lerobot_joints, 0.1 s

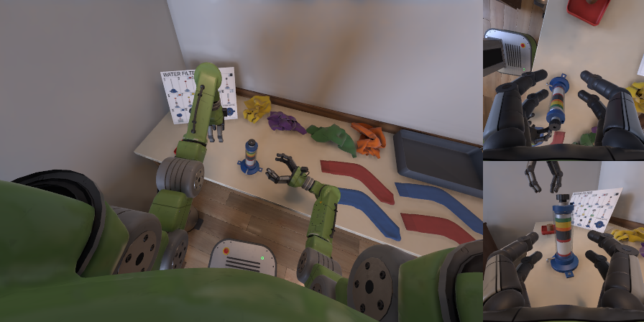R joints 18 -14 27 67 122 -100 21, 499 -73 141, 42 91 0, 91 -42 0, 76, tips 18 -46 146, 18 46 147, -18 46 147, -18 -46 147. L joints -1 3 84 27 65 -154 -105, 550 190 248, -1 0 -100, 99 15 -1, 50, tips 18 33 147, 18 -33 146, -18 -33 147, -18 33 147. Torso joints 721. Base. Camera 101 11 793, 52 9 -85, 16 -99 0
{"right_j1.pos": 18.3, "right_j2.pos": -13.9, "right_j3.pos": 27.1, "right_j4.pos": 67.3, "right_j5.pos": 122.0, "right_j6.pos": -100.5, "right_j7.pos": 21.4, "right_grip.pos": 60, "right_thumb_x.pos": 18.1, "right_thumb_y.pos": -46.1, "right_thumb_z.pos": 146.4, "right_index_x.pos": 18.4, "right_index_y.pos": 45.5, "right_index_z.pos": 146.6, "right_middle_x.pos": -18.4, "right_middle_y.pos": 45.6, "right_middle_z.pos": 146.6, "right_ring_x.pos": -18.4, "right_ring_y.pos": -45.7, "right_ring_z.pos": 146.5, "left_j1.pos": -0.9, "left_j2.pos": 3.0, "left_j3.pos": 84.3, "left_j4.pos": 27.3, "left_j5.pos": 65.2, "left_j6.pos": -154.0, "left_j7.pos": -105.2, "left_grip.pos": 40, "left_thumb_x.pos": 18.2, "left_thumb_y.pos": 33.5, "left_thumb_z.pos": 146.8, "left_index_x.pos": 18.4, "left_index_y.pos": -32.9, "left_index_z.pos": 146.3, "left_middle_x.pos": -18.4, "left_middle_y.pos": -33.3, "left_middle_z.pos": 146.7, "left_ring_x.pos": -18.4, "left_ring_y.pos": 33.5, "left_ring_z.pos": 146.6, "t1.pos": 720.8, "forward.pos": 0.0, "left.pos": 0.0, "turn_left.pos": 0.0}

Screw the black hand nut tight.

{"done": true}
